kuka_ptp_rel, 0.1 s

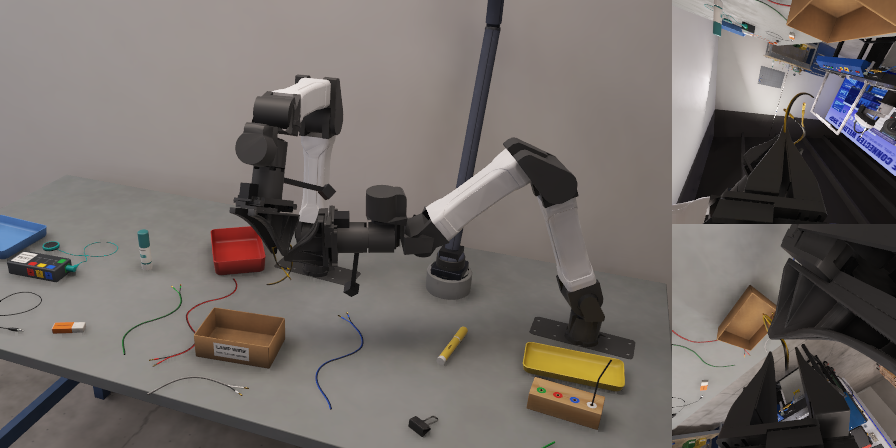R joints 8 -7 91 70 88 32, 351 -230 215, 42 9 -90, 34 91 25, 29. L joints 61 22 108 -38 85 5, 330 -220 188, 41 -91 -3, 91 41 -8, 0. Camera 1331 343 830, -81 -38 -45, -43 90 1

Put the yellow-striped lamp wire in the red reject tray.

R: PTP_REL {A1 0.00, A2 0.00, A3 0.00, A4 -0.17, A5 0.00, A6 0.00}
R: GRIP(26.5)
